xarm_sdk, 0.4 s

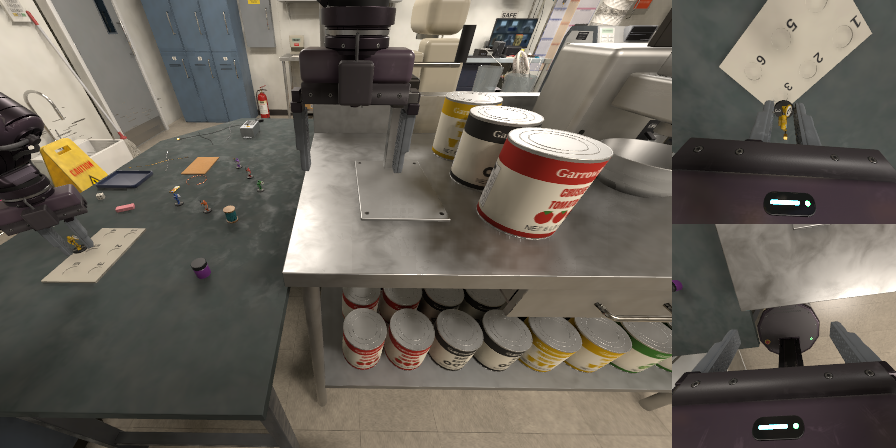R 443 3 301, 0 0 -100, 0 -100 0, 110. L 483 575 76, 0 0 -100, 67 -74 0, 24. Base. Camera 140 8 440, 77 4 -63, 5 -100 0
right.set_servo_cartesian([442.6, 2.7, 301.1, 179.9, 0.1, 0.0])
right.set_gripper_position(850)
left.set_servo_cartesian([483.3, 575.5, 76.3, 179.8, 0.0, 42.3])
left.set_gripper_position(186)
base.move(0.0, 0.0, 0.0)

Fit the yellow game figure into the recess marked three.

right.set_servo_cartesian([442.9, 2.3, 301.2, 179.9, 0.2, 0.0])
left.set_servo_cartesian([480.4, 580.3, 74.1, 180.0, -0.2, 42.5])
left.set_gripper_position(167)
base.move(-0.2, 0.0, 0.0)
